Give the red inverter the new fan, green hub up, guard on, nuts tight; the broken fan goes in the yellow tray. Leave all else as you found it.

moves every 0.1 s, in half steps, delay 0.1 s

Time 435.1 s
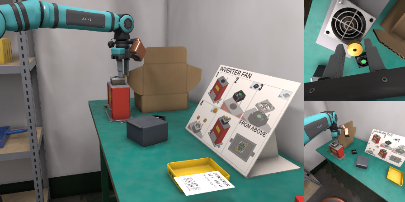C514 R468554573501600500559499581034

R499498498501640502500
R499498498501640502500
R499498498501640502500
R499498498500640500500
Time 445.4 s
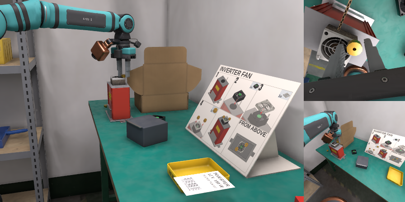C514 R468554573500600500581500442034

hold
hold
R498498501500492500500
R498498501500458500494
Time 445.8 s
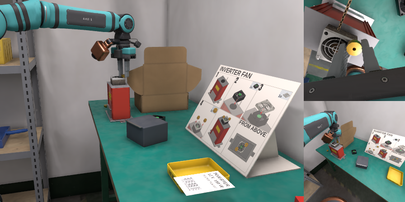C514 R468554573500600500581499442025

R498498501500418500500
R498498501500384500500
R498498501500368500500
R498498501500362500500
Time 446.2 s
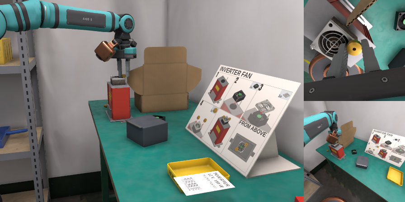C514 R468553573500600500596499471025

R498498501500360500500
R498498501500360500500
R497498499500358500500
R497498499500358500500
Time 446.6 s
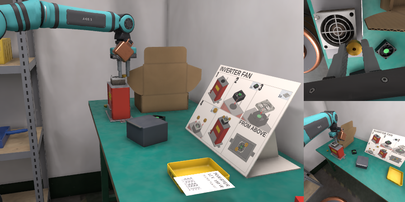C514 R469553573501600500586500550025

R496498499500358500500
R496498499500360500500
R496498499500360500500
R496498499498360501500
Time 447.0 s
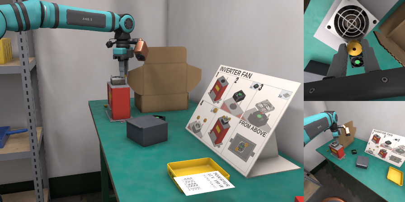C514 R469553573501600500529500596025

R496498499498366501500
R496498499500400500500
R496498499500440500500
hold
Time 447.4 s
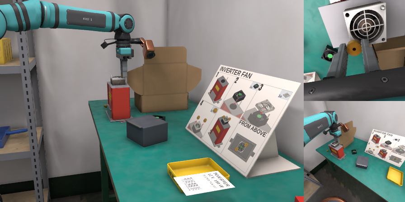C514 R469553573501600500465500594025

hold
hold
hold
R497498499500500500500
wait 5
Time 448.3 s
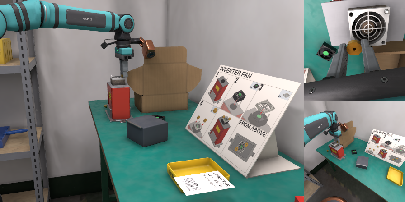C514 R469553573501600500459500591025

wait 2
R497498499500506500510
R497498499500540500500
R496498499500582500500
R497498499500616500500
R497498499500632500500
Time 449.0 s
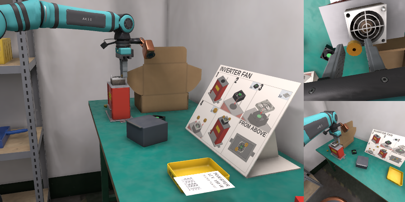C514 R468553573501600500473500596035

R497496499500638500500
R497496499500638500500
R499496498500640500500
R499498498500640500500
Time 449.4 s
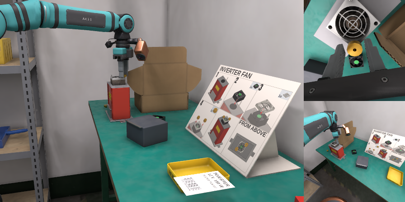C514 R468553573501600500543500590035

R500498500500640500500
R498498501500640500500
R498498501500640500500
R497498499502640499500
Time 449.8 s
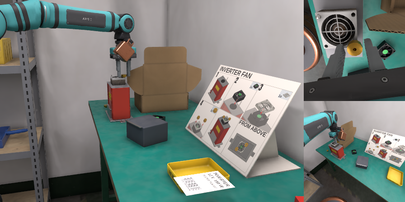C514 R468553573501600500593500537035

R499496498502640499500
R499496498502632499500
R499496498501598502500
R499498498501558502500
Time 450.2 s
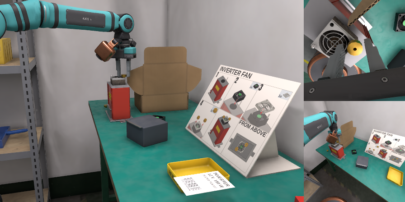C514 R468553573501600500593499464035

hold
R497498499
hold
hold
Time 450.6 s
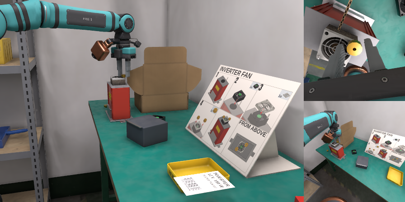C514 R468553573500600500581500442035

R497498499500500500484
hold
hold
hold
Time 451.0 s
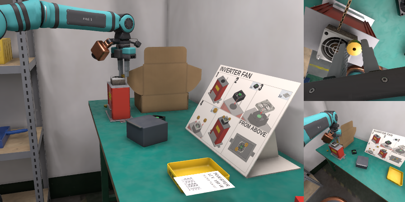C514 R468553573500600500581500442023

R497498499500492500500
R497498499500458500500
R497498499500418500500
R497498499500384500500
R497498499500368500500
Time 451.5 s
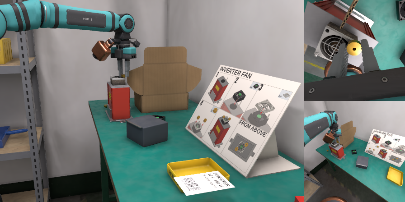C514 R468553573500600500590500456023

R497498499500362500500
R497498499500360500500
R497498499500360500500
R497498499500358500500
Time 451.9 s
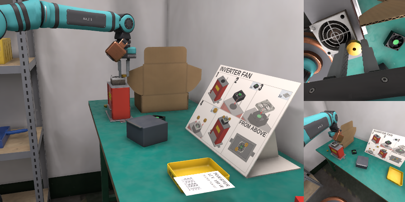C514 R468553573500600500597500525023

R497498499500358500500
R497498499500358500500
R497498499500360500500
R497498499500360500500
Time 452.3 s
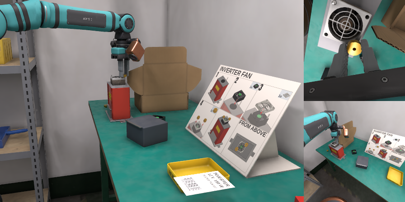C514 R469553573500600500554500584023

R496498499500360500500
R496498499500366500500
R497498499500400500500
hold
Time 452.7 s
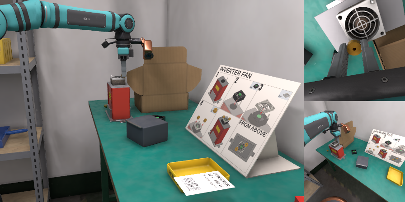C514 R469553573500600500483500599023

hold
hold
hold
hold
